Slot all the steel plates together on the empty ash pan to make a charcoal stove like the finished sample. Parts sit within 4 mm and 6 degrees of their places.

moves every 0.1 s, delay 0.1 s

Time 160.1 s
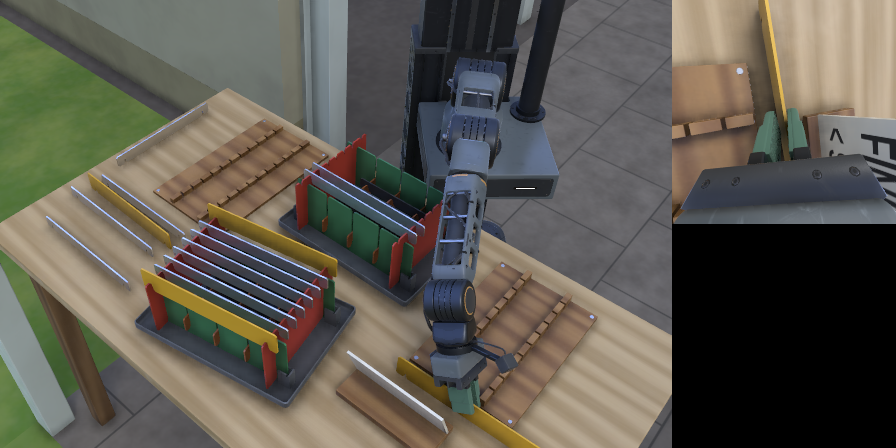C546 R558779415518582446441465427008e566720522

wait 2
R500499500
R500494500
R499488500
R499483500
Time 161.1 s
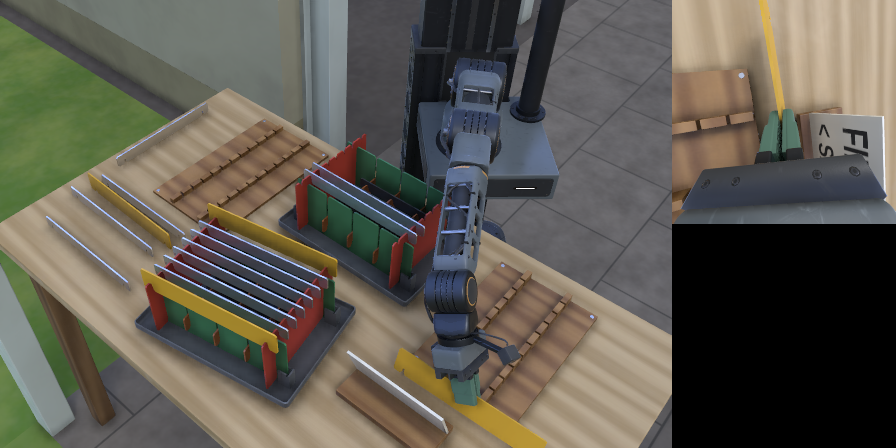C546 R557773415518582446441465427003e566717523

hold
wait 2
R497492507
R493482514501500499500
R487469522501500498500
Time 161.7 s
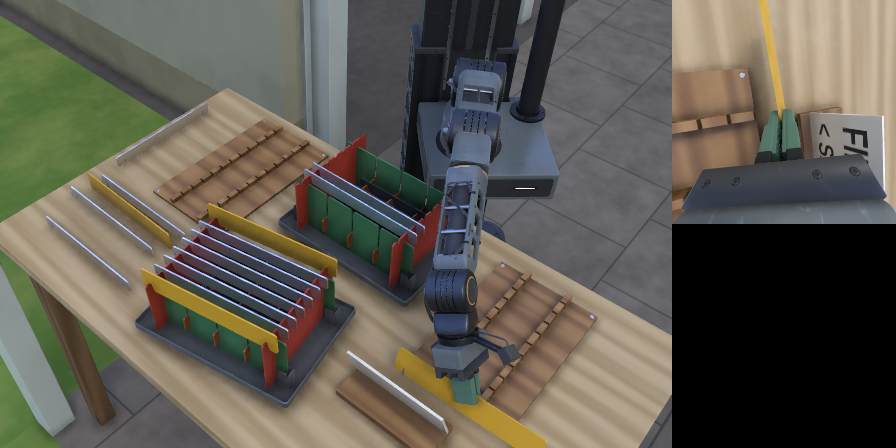C546 R557773416518582446441465427003e566715524

R484463528502500498500
R481459534503501498500
R480460536504501497500
R479463538504500497500
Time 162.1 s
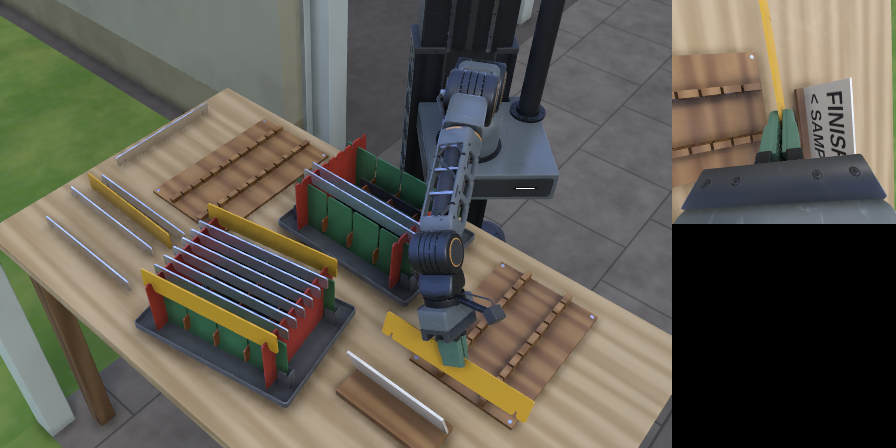C546 R551758427520583448440469426003e564699532

R478465540504500497500
R476469543504500497500
R475474546504500497500
R474482548504500496500
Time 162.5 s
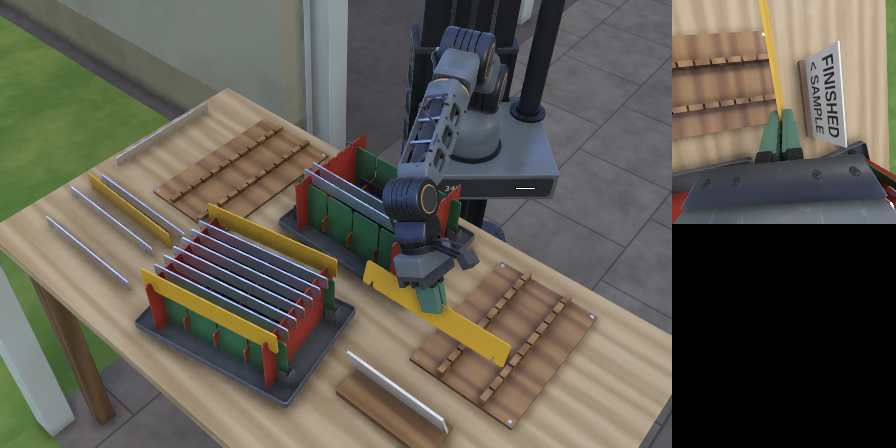C546 R542744444524585453438476425003e561685544

R473488550504501496500
R472495550505501496500
R472498551505500496500
R472500551505500496500
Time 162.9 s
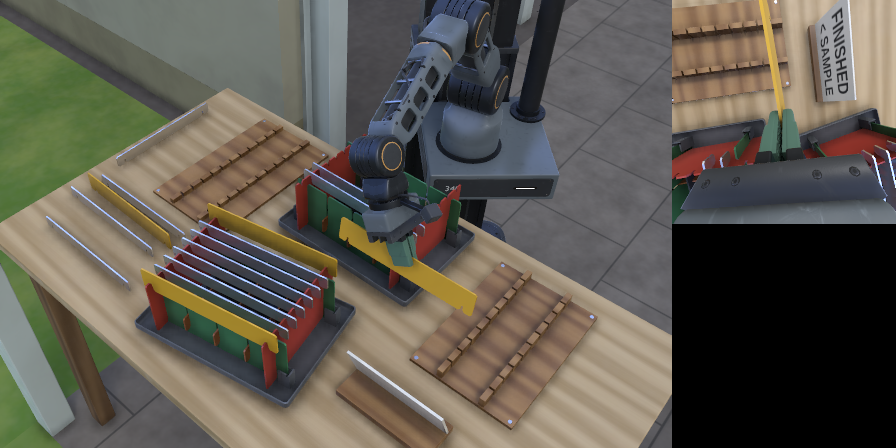C546 R530738465528586457437483425003e559676557

R472499551505500497500
R472499551505500497500
R472500551505500496500
R474500547505501496500
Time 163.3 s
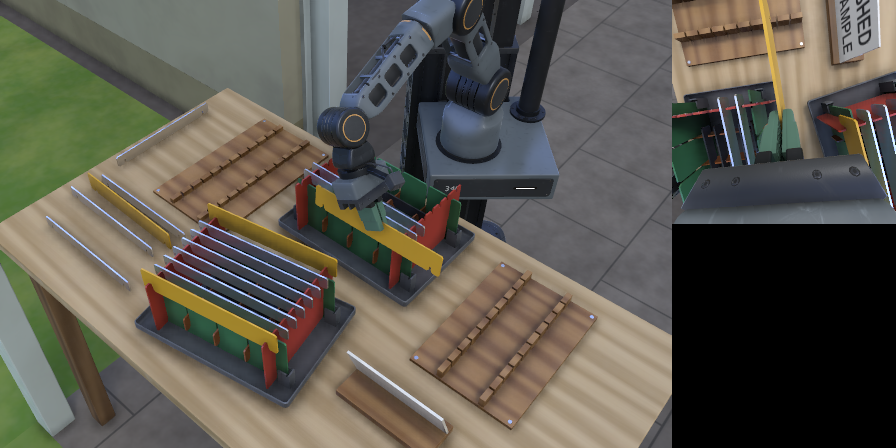C546 R519738487532587463436491424003e556672566

R477500541504501497500
R484499531503500498500
R489500520
R494500510502500499500
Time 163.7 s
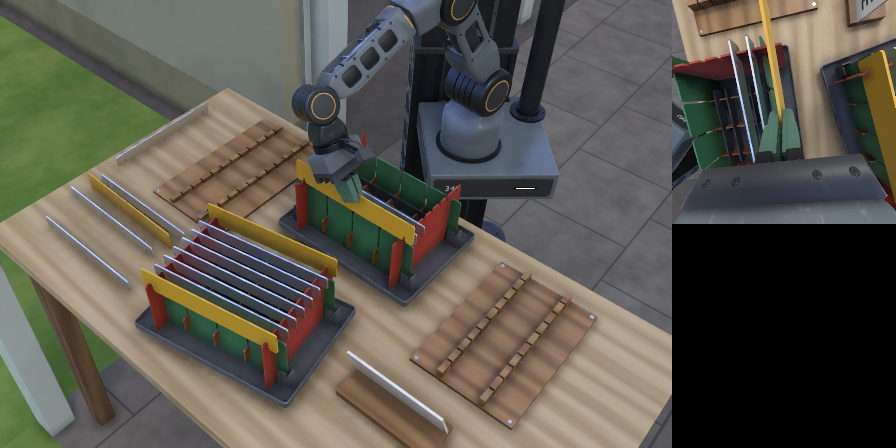C546 R509738504536587467435498424003e553671572

hold
R499499500500500500500
hold
R500499500
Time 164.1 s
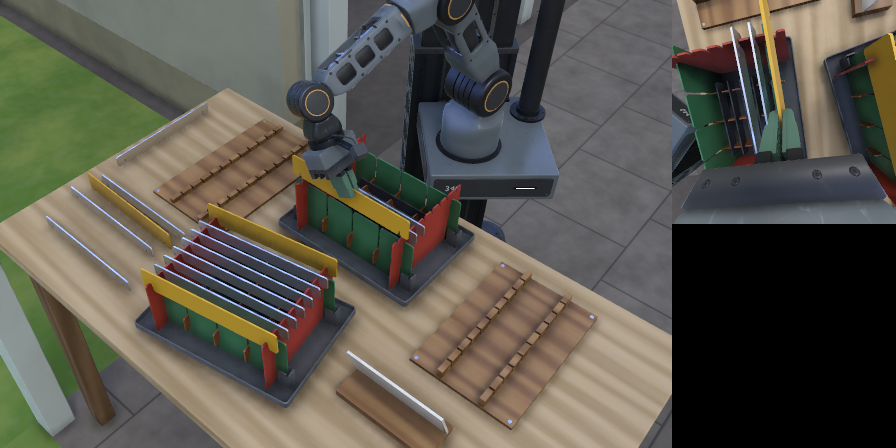C546 R508739507537588469435500424003e553671573

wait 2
R500504501
R499508501499500501500
R499510501
R500510501499500500500
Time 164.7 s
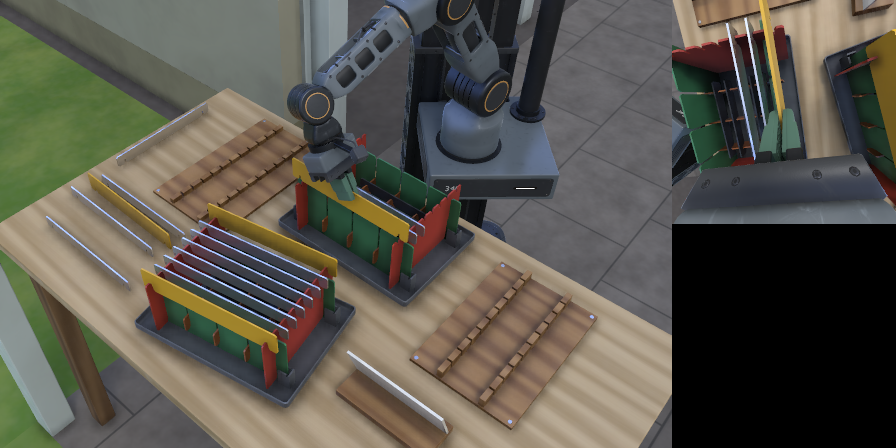C546 R508741507536588468435499424003e552671573

R500511500
R500511500
R500510500
R500510500500500500512
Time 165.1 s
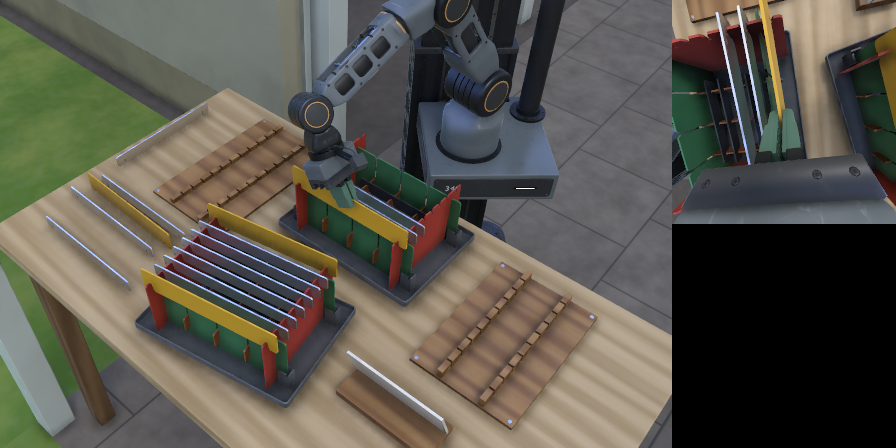C546 R508746507536587467435498424003e551672572

R500507500
R500502500
hold
hold
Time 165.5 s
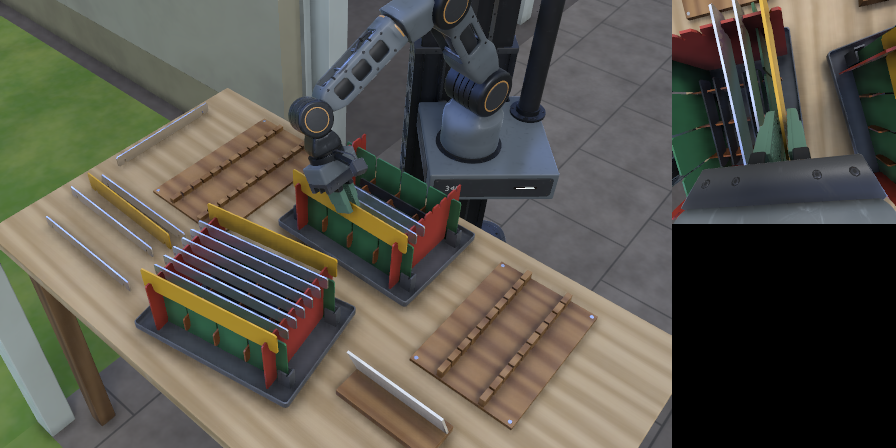C546 R508748507536587467435498424015e550672571

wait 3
R500498500
R500492500e500492500
R500484500e500483500
R500477500e501478500
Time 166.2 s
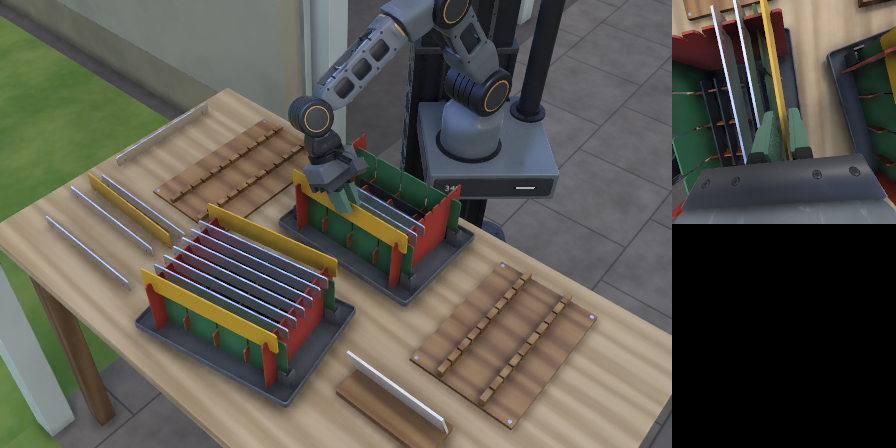C546 R508747507536587467435498424015e551671571

R500474500e502478501
R500476500e501479501
R500479500e501479500
R500480500e500479500
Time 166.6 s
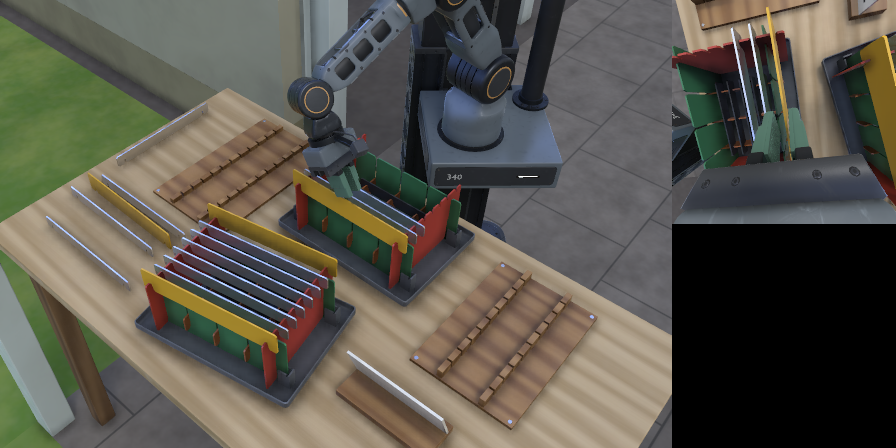C546 R508736507536587467435498424015e551662572

R500479500e500479500
R500479500e500479500
R500483500e499480499
R500490500e499484499
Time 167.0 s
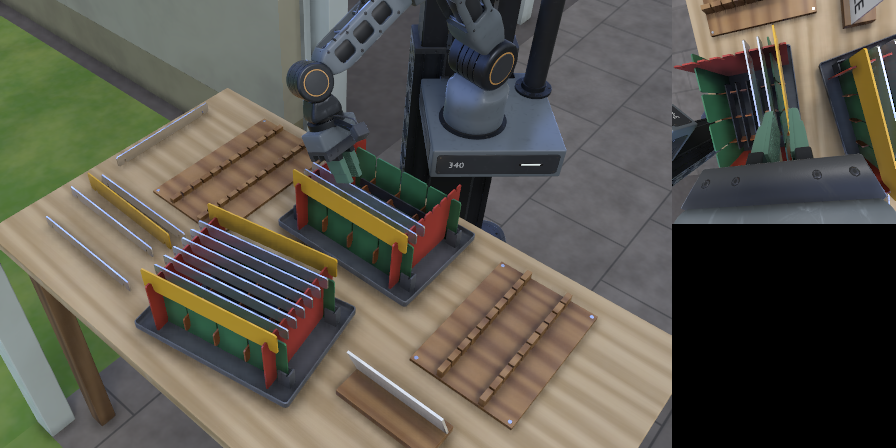C546 R508727507536587467435498424015e551653572

hold
R500500500
hold
hold
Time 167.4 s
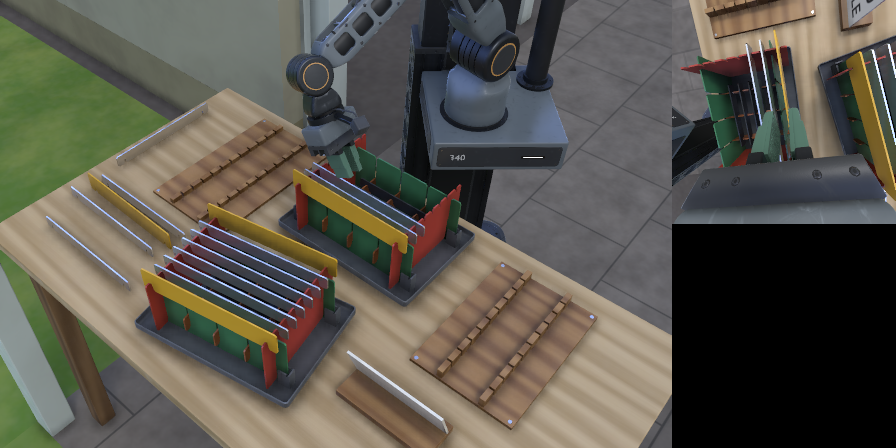C546 R508725507536587467435498424015e550649571

hold
B498500502
R501500500 B489500508
B477500520
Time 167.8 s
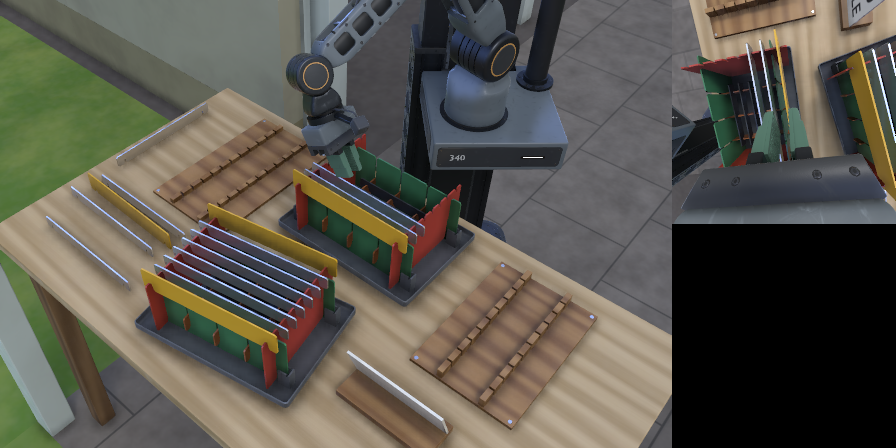C546 R508725507536587467435498424015e550649572

B465499537
R501499500 B454497553
B446496560
B440495562
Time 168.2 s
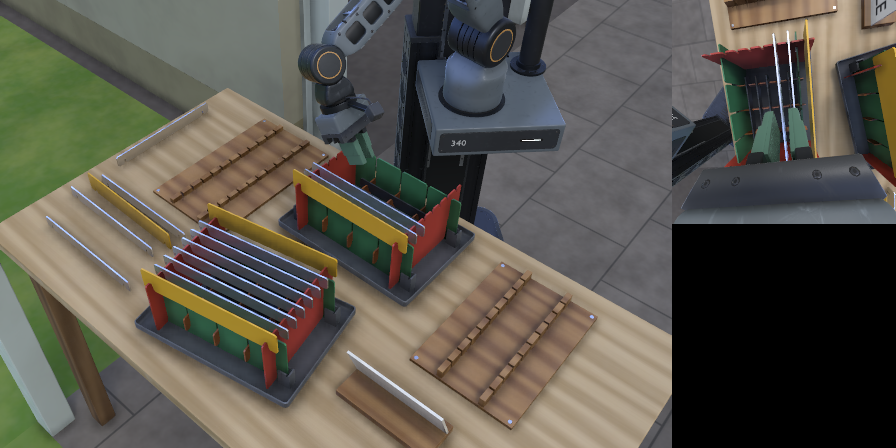C546 R516725518539587470441498419015e553649584

R500499501 B435494563
B434493562
B435493558
B440494551
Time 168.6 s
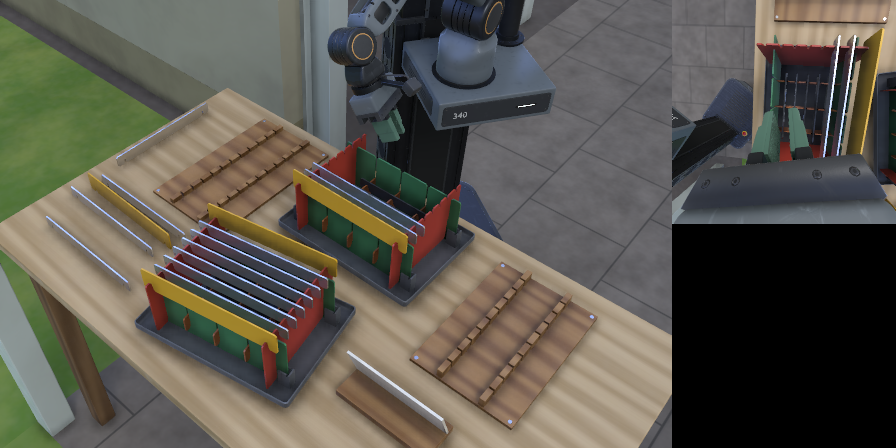C546 R532725536543587477456498410015e556649606

B446495543
B454495534
B464496525
R499500499 B476497514
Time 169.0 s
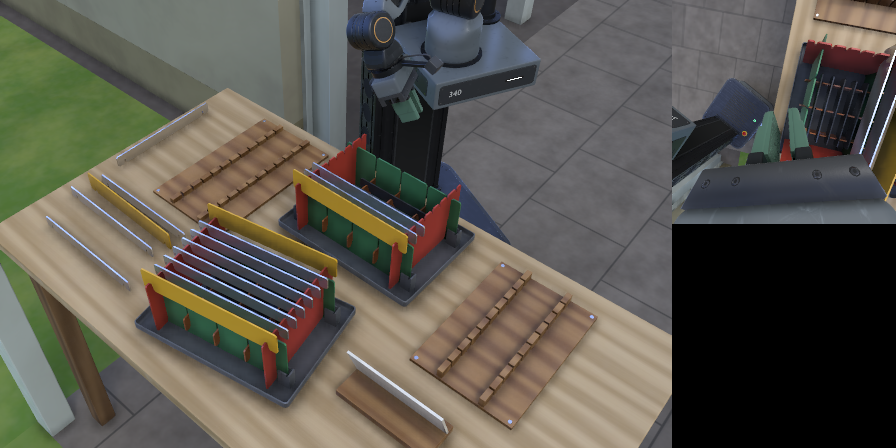C546 R541725552546587483469498405015e556649626

B489497502
R499501498 B495497494
B492497486
B484497476
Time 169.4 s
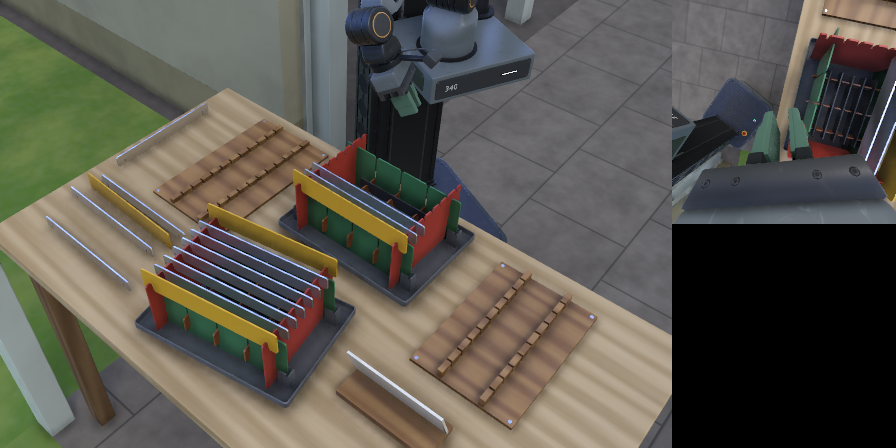C546 R539725556546587484469498405015e554649632

R499499502 B475498460
B468499443
R498500501 B462500429
B458501420
